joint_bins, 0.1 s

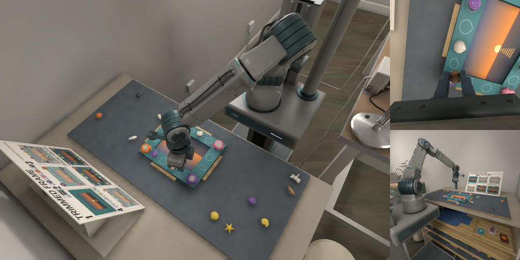R joints -30 35 -51 107 34 55 32, 538 -68 93, 0 0 -100, -93 -37 -1, 21. Torso joints 495. Base. Camera 817 228 864, -45 -37 -82, -59 81 -4

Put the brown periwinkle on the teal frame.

128 128 128 128 128 128 128 0 128 128 128 128
